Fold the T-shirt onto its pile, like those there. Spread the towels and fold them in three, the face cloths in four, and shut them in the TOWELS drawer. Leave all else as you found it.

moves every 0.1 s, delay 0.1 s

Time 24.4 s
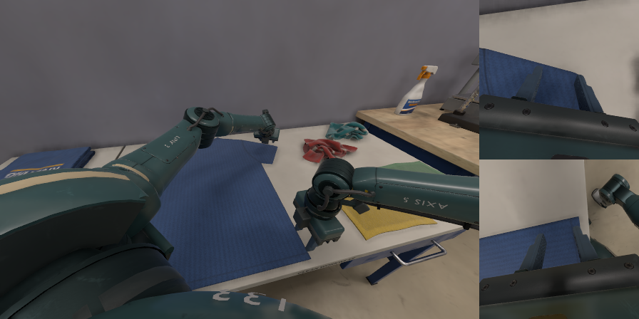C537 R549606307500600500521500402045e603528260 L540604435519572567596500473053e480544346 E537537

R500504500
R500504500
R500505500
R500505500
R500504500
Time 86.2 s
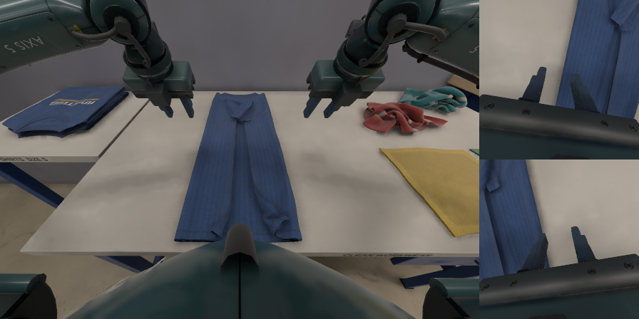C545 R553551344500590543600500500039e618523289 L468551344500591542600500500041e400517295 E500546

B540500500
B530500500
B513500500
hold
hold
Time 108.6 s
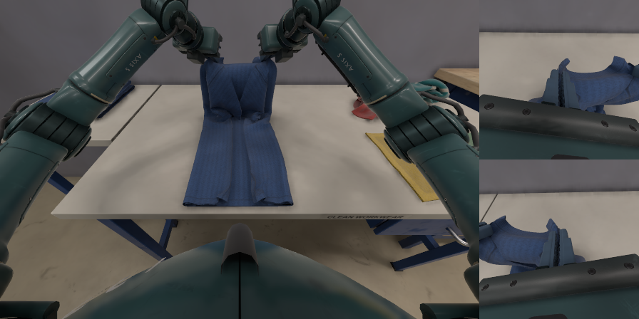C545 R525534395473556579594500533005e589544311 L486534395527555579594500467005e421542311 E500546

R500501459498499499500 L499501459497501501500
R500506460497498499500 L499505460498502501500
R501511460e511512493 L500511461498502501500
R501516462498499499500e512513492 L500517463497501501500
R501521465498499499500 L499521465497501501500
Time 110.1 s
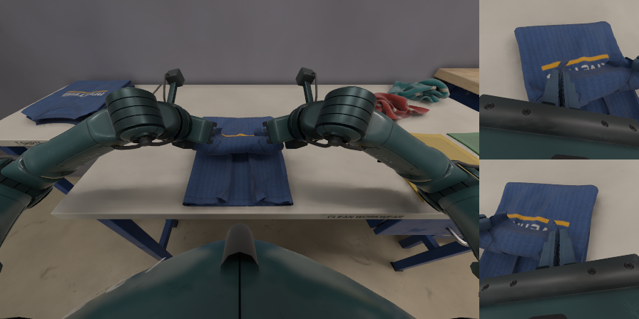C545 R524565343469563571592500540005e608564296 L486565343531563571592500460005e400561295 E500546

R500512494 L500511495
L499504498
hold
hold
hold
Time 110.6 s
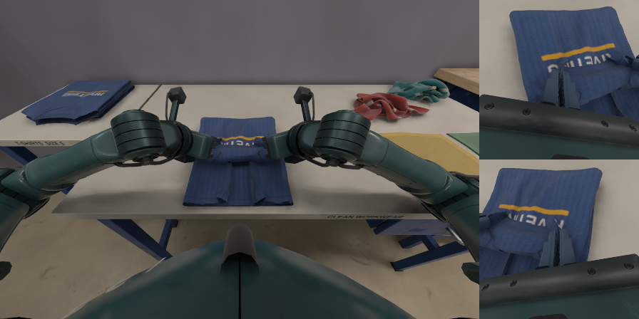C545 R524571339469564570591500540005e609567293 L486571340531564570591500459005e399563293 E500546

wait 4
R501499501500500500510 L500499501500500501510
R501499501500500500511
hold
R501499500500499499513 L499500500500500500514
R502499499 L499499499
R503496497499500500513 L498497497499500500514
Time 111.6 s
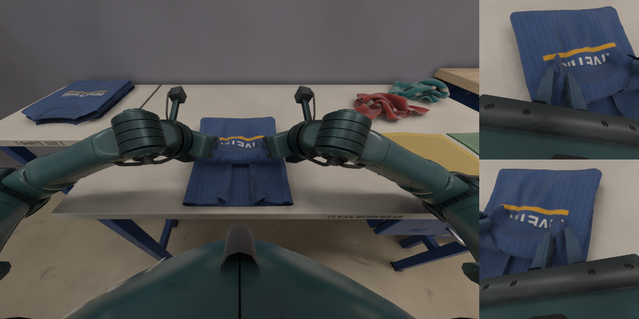C545 R525571340469564570591500541025e610567293 L485571340531564570591500459024e399563293 E500546

R509487491497500499500 L493487492497500501500
R514479487495500498508 L487478488495500503508
R515475492492502496500 L485475492492498504500
R513476501489505495500 L486477500489495505500
R508483510489507496500e489473517 L491483508489492504500
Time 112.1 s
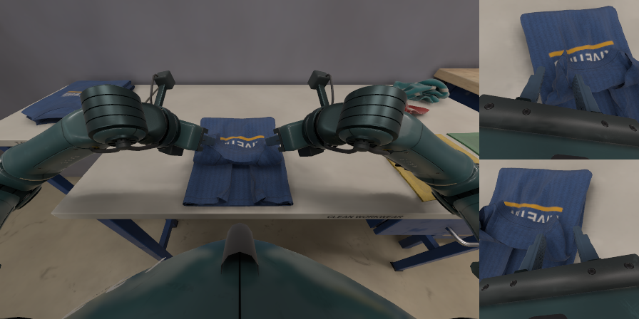C545 R530563336472570566592500540045e611560295 L481563336528570566592500461045e398557295 E500546

R504490515490509496500e490473515 L495489514491491504500e515480517
R502496515493508497500e492479511 L498496514493492503500e511482512
R500498512496506499503e494486507 L499498512495494501503e507486507
R500499507498503499500 L500499507e504492503
L500500502500499500500
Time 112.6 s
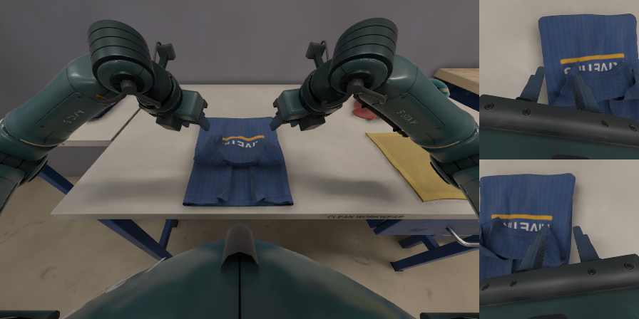C545 R533557342484581557596500527048e607549301 L478557342515581557596500473048e404548301 E500546

R500500500500500500500 L500500500
hold
hold
hold
R500499500 L500498500
R500494500e500493500 L500494500e500493500
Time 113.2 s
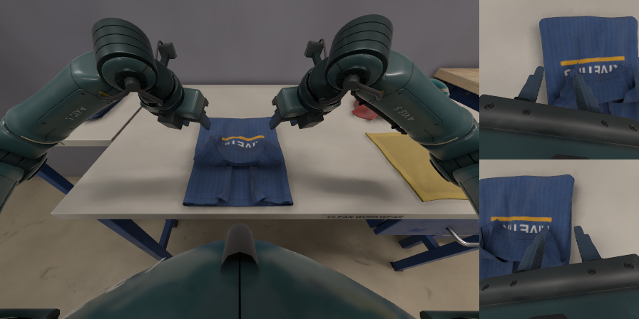C545 R532557342485581556596500526048e606548302 L478557342515581557597500474048e404547302 E500546

R500486500e500486500 L500486500e500486500
R500479500e500480500 L500480500e501480500
R500475500e499477501 L500475500e501477501
R500477500e499478501 L500477500e501478501
R500479500e499480501 L500479500e501480501
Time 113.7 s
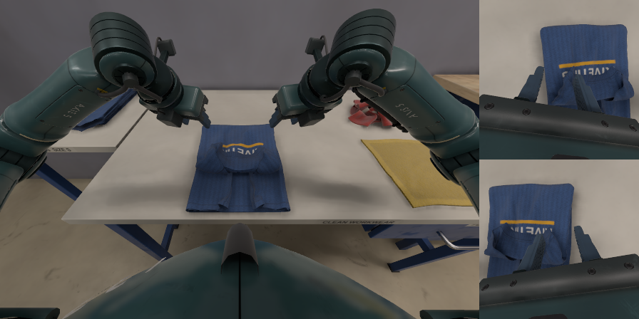C545 R533555342485581557596500526048e606549302 L478555342515581557597500474048e404547302 E500546

R500483500e500483500 L500484500e500483500
R500485500e500484500 L500485500e501483499
R500481500e500481500 L500481500e500481500
R500481500e500481500 L500481500e501481500
R500482500e500481500 L500481500e500481500
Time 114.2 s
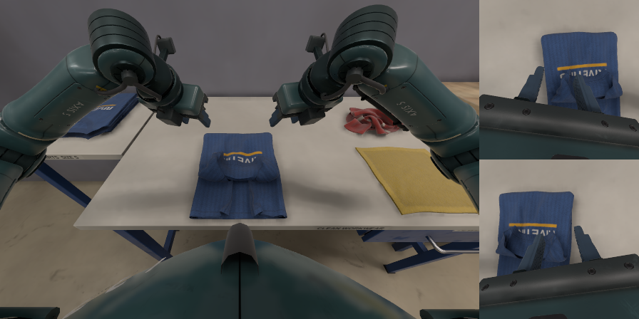C545 R533555342485581557596500526048e606548302 L478555342515581557597500474048e404547302 E500546

R500484500e500483500 L500483500e500482499
R500482500e500482500 L500482500e500481500
R500482500e500482500 L500482500e500483500
R500482500e500482500 L500482500e500483500
R500486500e501484499 L500486500e499484499
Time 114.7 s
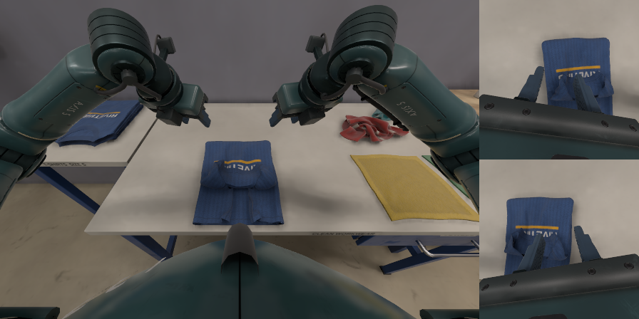C545 R533555343485581556596500526048e606548302 L478555342515581557597500474048e404547302 E500546

R500492500e501489498 L500492500e499489499
hold
L500500500
hold
hold
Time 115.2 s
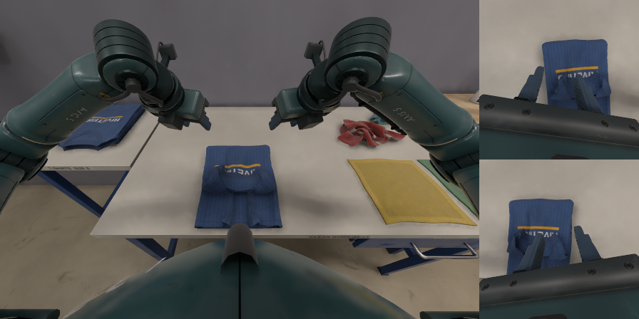C545 R533557342485581556596500526048e607548302 L478557342515581557597500474048e404547302 E500546

hold
B505500500
B516501500
B529501500
B532502501
B523501501
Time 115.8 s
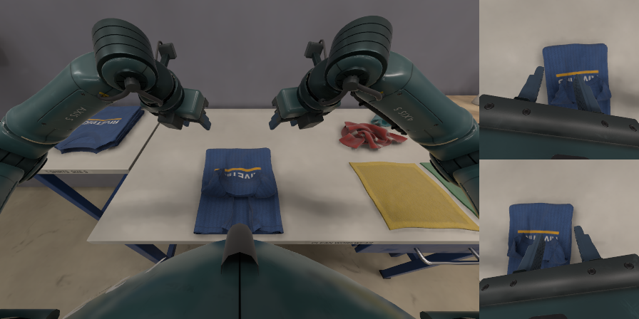C545 R533557343485581557596500526048e606548302 L478557342515581557597500474048e404547302 E500546

hold
hold
hold
hold
hold
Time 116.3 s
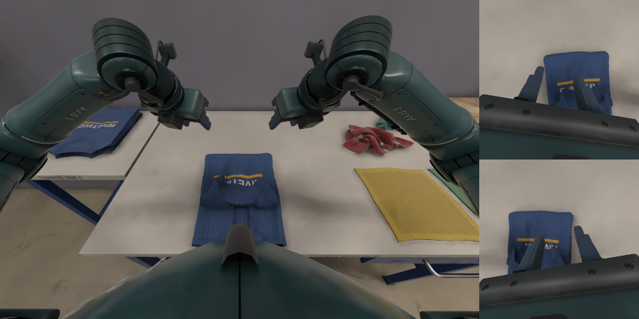C545 R532557343485581557596500527048e606548302 L478557342515581557597500474048e404547302 E500546

hold
R500506503 L501506503
R499514507499501500500 L501514508499499500500
R498522512498501500500 L502522512498499500500
R497527516498502500500 L503528515498498500500
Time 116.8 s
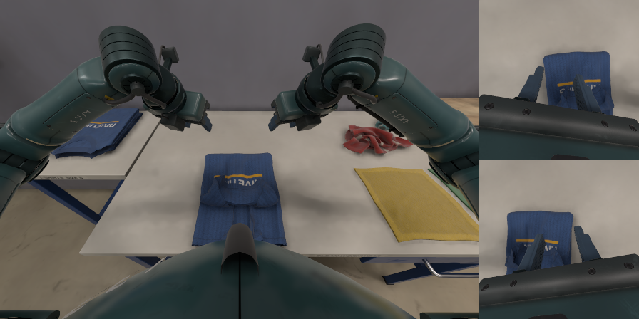C545 R532560344485581556597500526048e606550301 L478560344514581556597500475048e404549302 E500546

R497533518498502499500 L504533518498498501500
R497536520498502499500 L505536520498498501500
R497537520498502500500 L504538520498498500500
R497537520498503500500 L504538520498498500500
R497537520498503500500 L504537520498498500500
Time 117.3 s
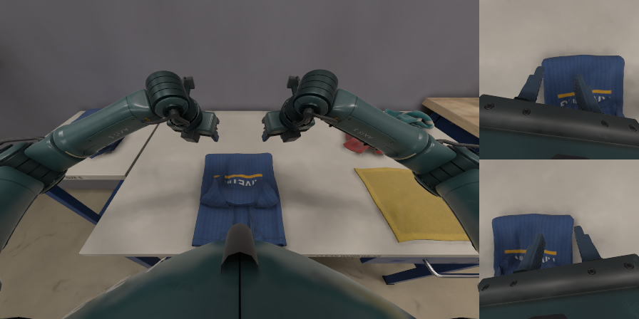C545 R531578354488584553597500522048e604558301 L480578354512584553598500478048e407557301 E500546

R497537521498502500500 L504537520497498500500
R497534519498502500500 L504534519498498500500
R497530516498502500500 L504530517498498501500
R498523513 L503523513
R499516509499501500500 L502516509
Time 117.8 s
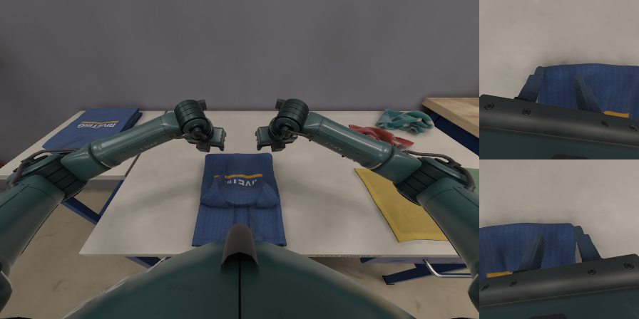C545 R530597364491586550598500518048e599565301 L482597364509586550598500482048e412564302 E500546

R500508504 L501508504
hold
hold
hold
R499502500 L500502499
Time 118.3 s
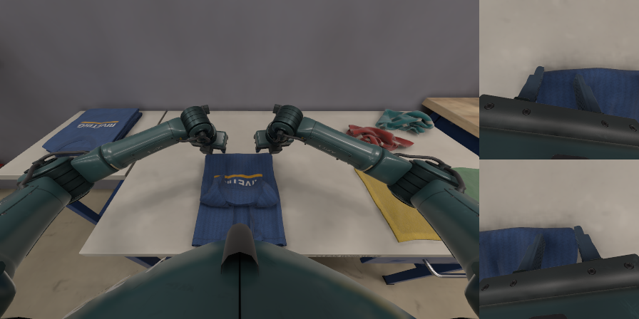C545 R529601366491587549599500517048e598566301 L483601366509586550598500482048e414565302 E500546

R499505499 L500506498
R498509497 L499509497499500500500
R498511496 L499511497
R498512496 L500512497
R498511497 L500512496
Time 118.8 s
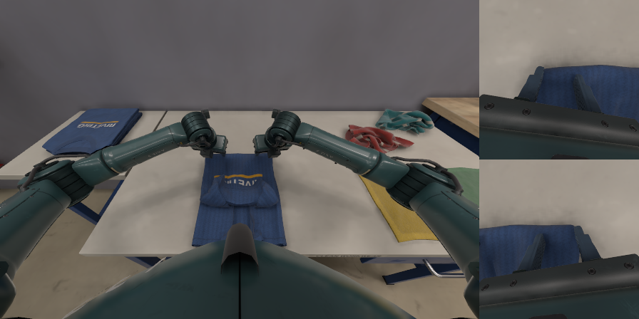C545 R529605365491587549599500517048e598568301 L483605365509587549598500482048e413567301 E500546

R498510497500500500497 L500510496500499499497
R498507498 L500507498500499499496
R499504499 L500504499500500500490
L500501500500500500503
L500500500
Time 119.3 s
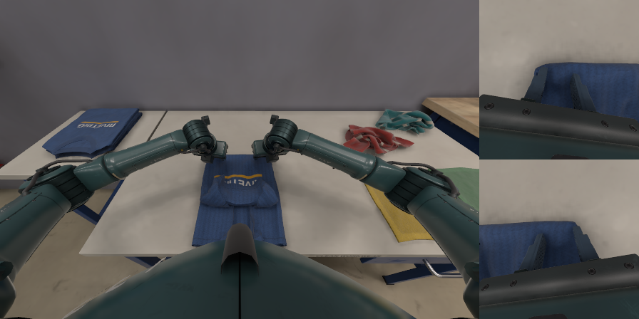C545 R528609364491587549598500517045e597570300 L483609364509587549599500483038e413569300 E500546

hold
R500500500500500500503
hold
hold
R500500500500500500497
hold
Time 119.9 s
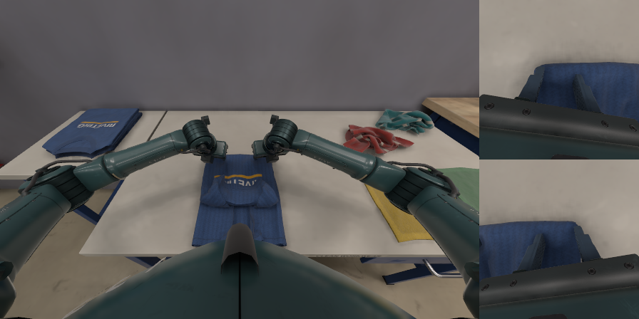C545 R528609364492586549599500517048e598570300 L483609364509587549599499483047e413569300 E500546

R500501500500500500490 L500501500
R500502500 L500503500
R500504500500500500510 L500504500
R500505500 L500505500
R500505500 L500505500
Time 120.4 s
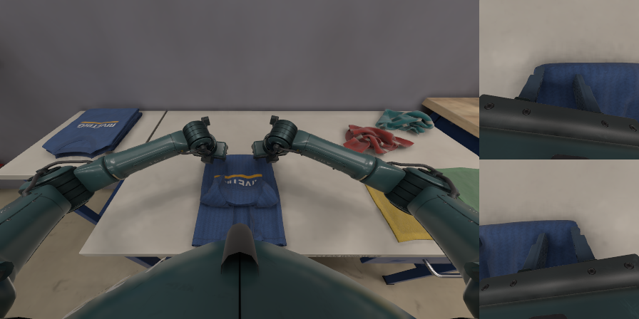C545 R528610364492586550599500517043e598571300 L483610364509587549599499483047e413570300 E500546

R500505500 L500506500
R500505500 L500505500
R500505500 L500505500
R500504500 L500505500
R500504500499500500500
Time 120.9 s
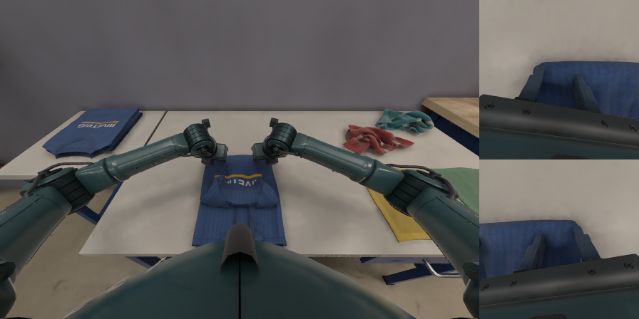C545 R528612364491586550598500517048e597571299 L483612364509586549599499483047e413571300 E500546

R500504500 L500505500
R500504500
R500505500 L500505500
L500506500
R500505500499500500494 L500506500499500501494
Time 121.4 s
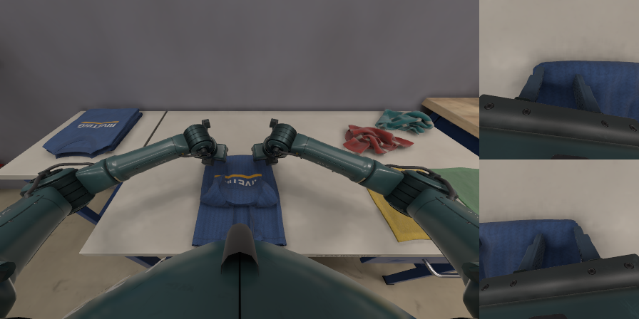C545 R528612364491586550598500517047e597572299 L483612364509586550599499483047e413571300 E500546

R499505500
R498505501500500499490 L501506500499500501490
R499505500500500499494 L501506500
R500506500499500499496 L501506499499500501493
R499506500 L502506499
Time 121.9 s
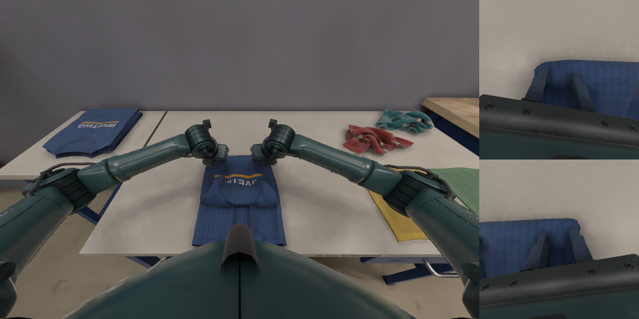C545 R527613364491586550598501518036e597572299 L483612364509586550599499483037e413571300 E500546

R499505500499500499490 L501506500499500501494
R500506501 L501507500
R500506501499501499494 L501507500499500501493
L501506500
R500506501499500499494 L501506500499500500495
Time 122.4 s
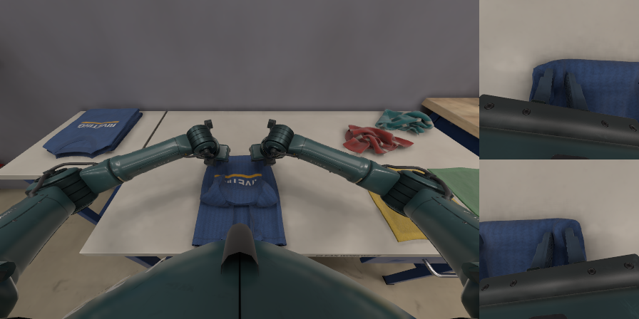C545 R526613364490586550598501518020e596572300 L485612364509586550598499483020e414571300 E500546

R499506500 L501507500
R499506500499500499494 L502507500499500501493
L502507499499500501500
R499506501499501499494 L502506499499500501496
R499506500499501499494 L502507499
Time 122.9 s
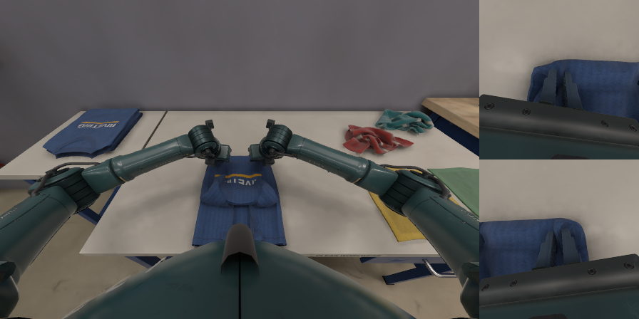C545 R525613364490586550598501518012e595572300 L486612364509586550598500483010e415571301 E500546

R498506500 L503507499
R498506500
R498506500 L502507500
hold
L501506499
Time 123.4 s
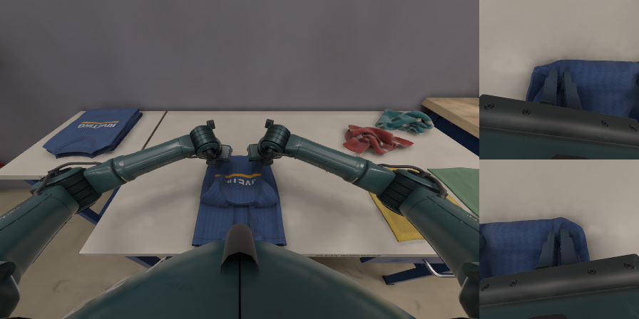C545 R524613364491586550599500517007e594572301 L486612364509586550599500483009e416571301 E500546

hold
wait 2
R499500498500499500500 L500501498500501500500
R500493496501498500500 L500494497
R501484494502498500500 L500485495502501499500
R501475492503498501500 L500476494503502499500
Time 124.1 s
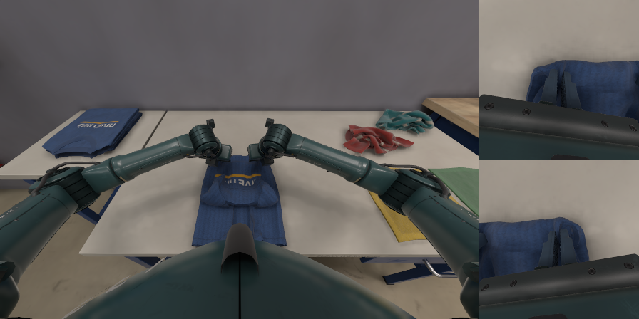C545 R524610362491586551598500518007e595572300 L487610362509586550598500482008e415571300 E500546

R501469490504498501500 L500469492504502499500
R502467489505498501500 L500467490504502499500
R501467487504498501500 L499467487504502499500
R501468485504498501500 L499467486504501499500
R500468483504499500500 L500468484504501499500
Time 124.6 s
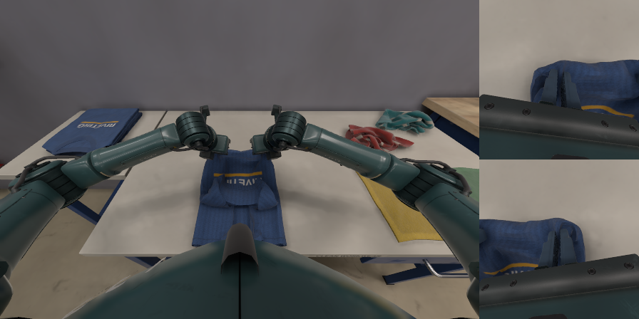C545 R525594356487581557598500522007e600567300 L486594357513582556598499478008e411566300 E500546

R500469481503499500500 L500469482503501500500
R500470481503499501500 L499470482503501500500
R501471481503499501500 L500470481503501499500
R500470481503499501500 L500470481503501499500
R500469481503499500500 L500469481504501499500
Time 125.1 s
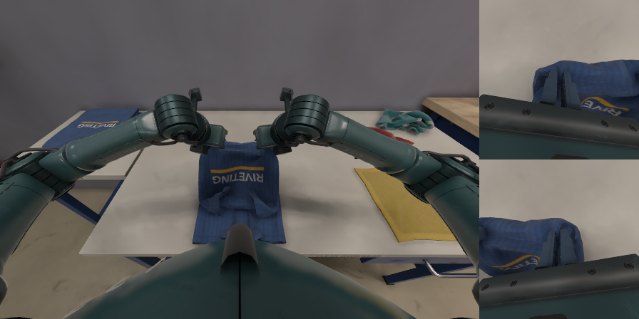C545 R525577346485577562597500524007e602562301 L486577347516578561597499477008e408561301 E500546

R500469483504499500500 L500468483504501499500
R500469484504499501500e501483505 L500468484504501500500
R500468483504498501500e504473505 L500468484504501499500e499478505
R500468483505498501500e507464503 L500468483504502499500e494469503
R500468483505498501500e506464502 L499468484504502499500e495467501
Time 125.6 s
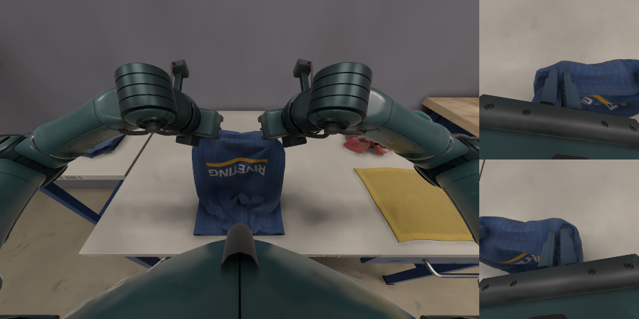C545 R525559337482572567597500526007e603552303 L486559338518572567597499475008e408552304 E500546

R500468485504499501500e505465500 L500467485505501499500e497467502
R500467487504499501500 L500467488505501499500
R500465490505499501500e505464496 L500465491505501499500e495464498
R500465495504499502500e506464494 L500464495504501498500e496466495
R500463498504500502500e502471495 L500463498504500498500e497468495
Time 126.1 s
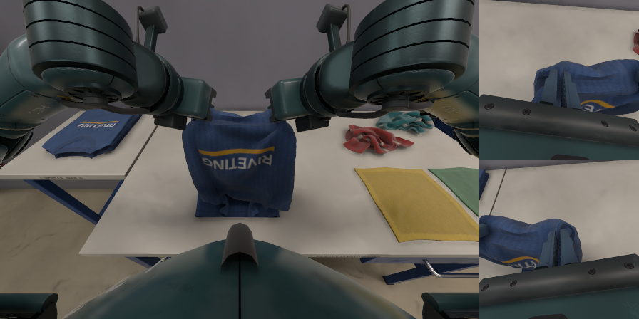C545 R525541330479565573596500528007e605533303 L486541331521565573596500472008e406535304 E500546

R500463501504500501500e499475496 L500463500504500499500e498469494
R500464501504499501500e501471493 L500464501504500499500e500474494
R500466500504499501500e501473491 L500466501504500499500
R500470500503500501500e498482496 L500470500
R500477501502500501500 L500476501502500500500e502486497
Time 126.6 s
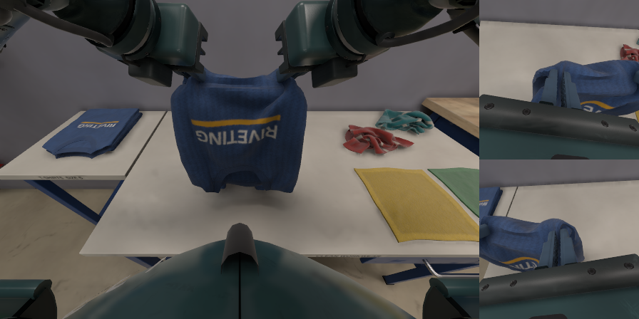C545 R525522330477560577596500528007e606518300 L486522331522560577596499472008e406520302 E500546

R500484501502500500500 L500483501502500499500e499488495
R500491500 L500492500e498493496
hold
L500500500
hold
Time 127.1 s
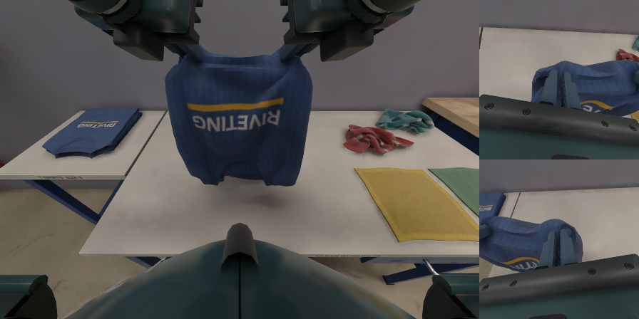C545 R525516330477558578596500528007e605515300 L486516331523558578596499472008e406515300 E500546

hold
hold
hold
hold
hold
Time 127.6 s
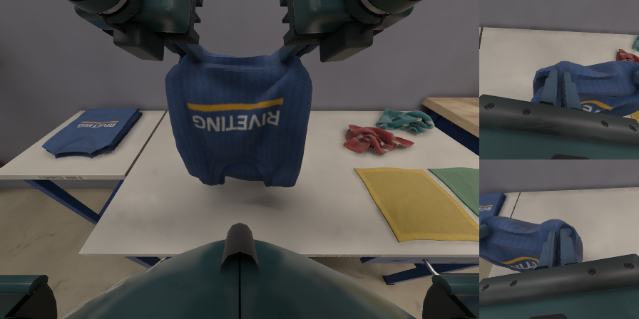C545 R525516330477558578596500528007e605515300 L486516331523558578596499472008e406515300 E500546

hold
hold
hold
hold
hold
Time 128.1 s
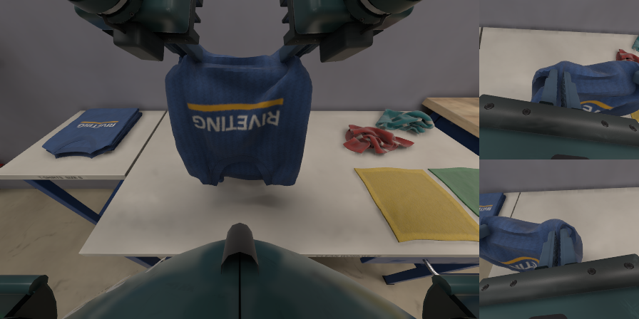C545 R525516330477558578596500528007e605515300 L486516331523558578596499472008e406515300 E500546

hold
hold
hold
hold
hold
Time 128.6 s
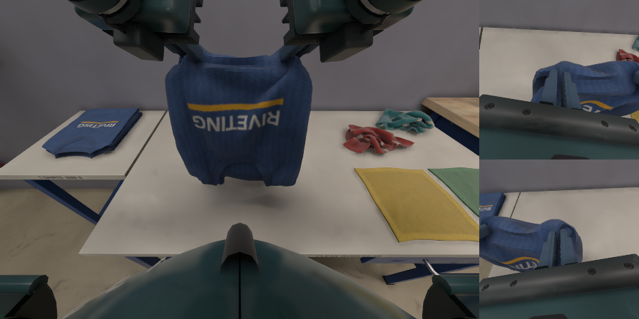C545 R525516330477558578596500528007e605515300 L486516331523558578596499472008e406515300 E500546

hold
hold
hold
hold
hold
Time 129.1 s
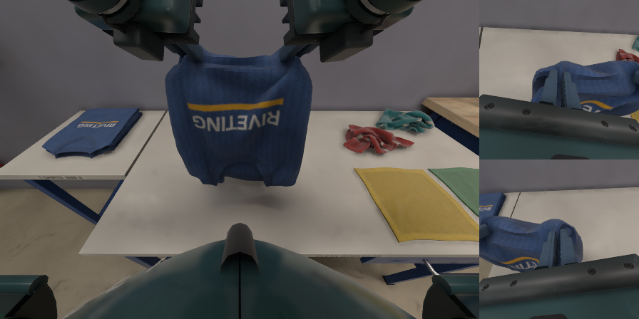C545 R525516330477558578596500528007e605515300 L486516331523558578596499472008e406515300 E500546

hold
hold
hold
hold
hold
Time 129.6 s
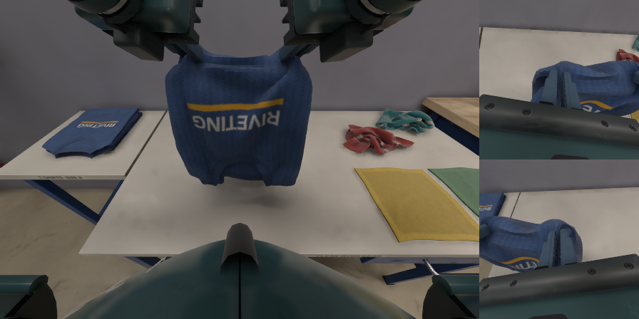C545 R525516330477558578596500528007e605515300 L486516331523558578596499472008e406515300 E500546

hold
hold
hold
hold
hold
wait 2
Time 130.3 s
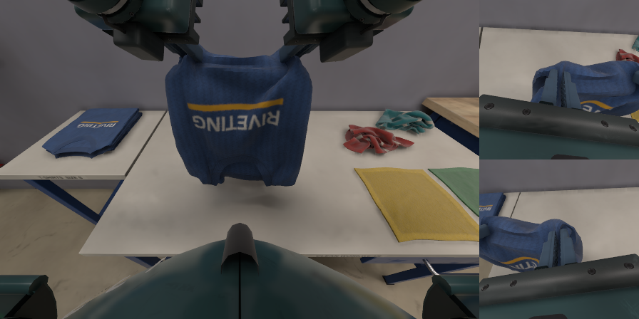C545 R525516330477558578596500528007e605515300 L486516331523558578596499472008e406515300 E500546

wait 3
B500502500
B499506500
B499513500
B498521500
B498527500
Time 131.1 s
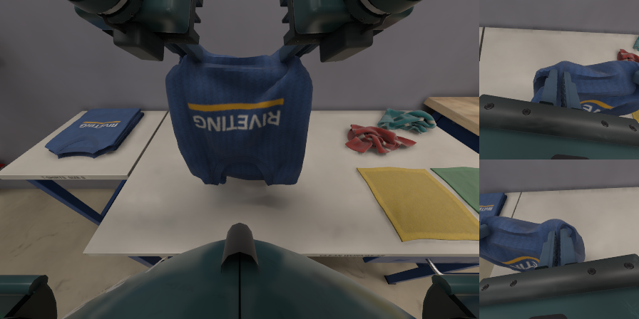C545 R525516330477558578596500528007e605515300 L486516331523558578596499472008e407515300 E500546

B498531500
B498533500
B497533499
B497533499
B497531500
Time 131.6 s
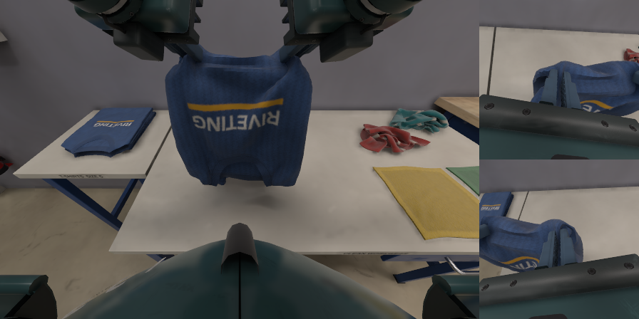C545 R525516330477558578596500528007e607515300 L486516331523558578596499472008e408515300 E500546

B498527500
B499522500
B499516500
B499508500
hold
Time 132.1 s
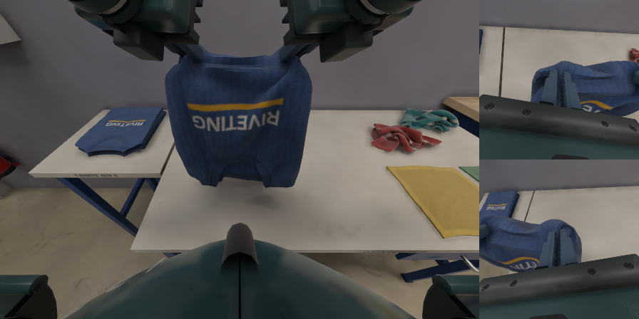C545 R525516330478558578596500528007e606515300 L486516331523558578596499472008e407515300 E500546

B500500500
B500502500
B500503500
B500504500
B500505500
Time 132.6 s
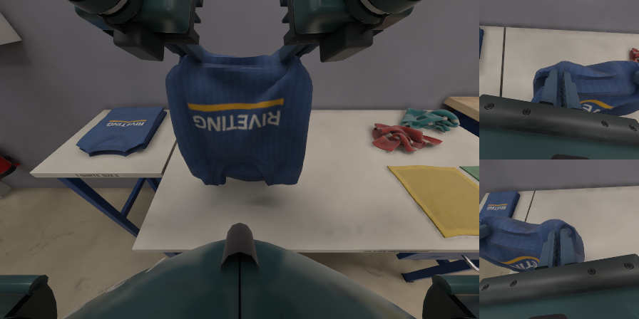C545 R525516330477558578596500528007e605515300 L486516331523558578596499472008e406515300 E500546

B500506500
B499506500
B499507500
B499508500
B500508500
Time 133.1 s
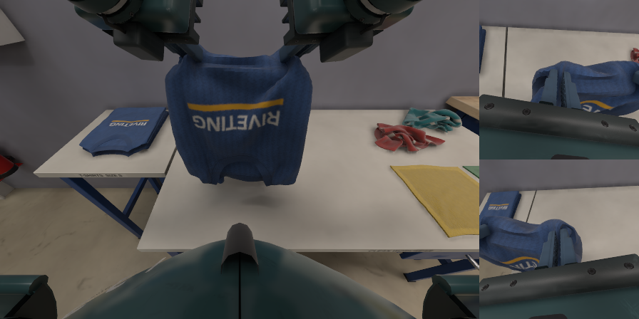C545 R525516330477558578596500528007e605515300 L486516331523558578596499472008e406515300 E500546

B500509500
B499509500
B499510500
B499510500
B499511500
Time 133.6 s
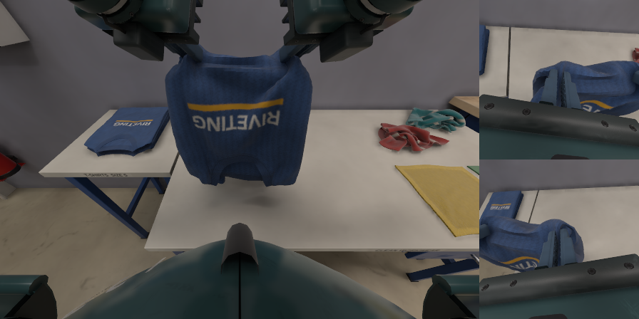C545 R525516330477558578596500528007e605515300 L486516331523558578596499472008e407515300 E500546

B499511500
B499511500
B499510500
B499510500
B500511500
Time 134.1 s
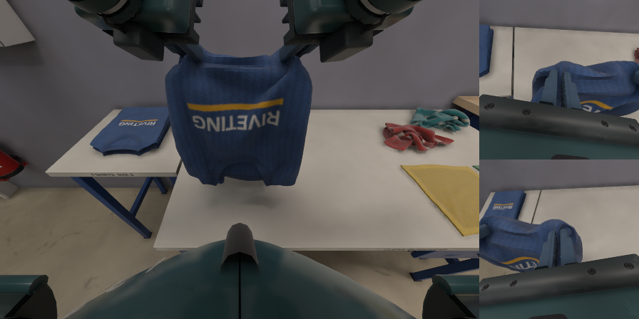C545 R525516330477558578596500528007e605515300 L486516331523558578596499472008e407515300 E500546

B500511500
B499510500
B499510500
B499509499
B499509499
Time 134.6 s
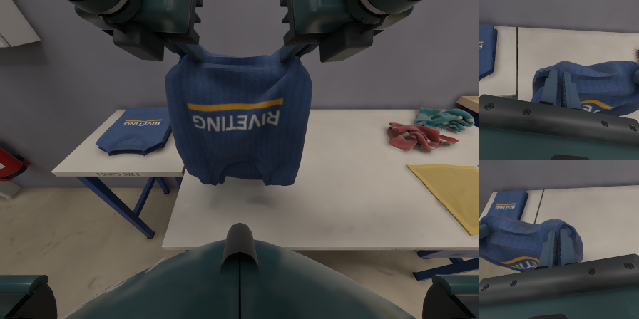C545 R525516330477558578596500528007e605515300 L486516331523558578596499472008e406515300 E500546

B499508500
B500508500
B500507500
B500506500
B499505500
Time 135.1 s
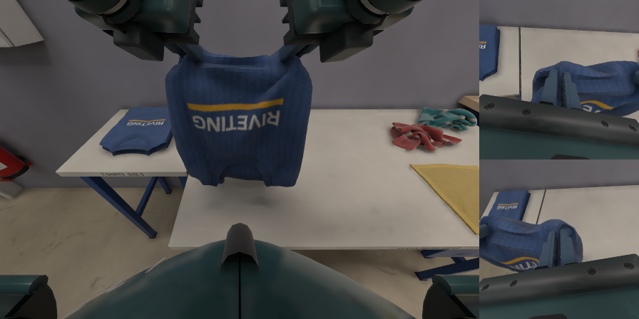C545 R525516330477558578596500528007e605515299 L486516331523558578596499472008e406515300 E500546

B499505500
B500504500
B500503500
hold
hold
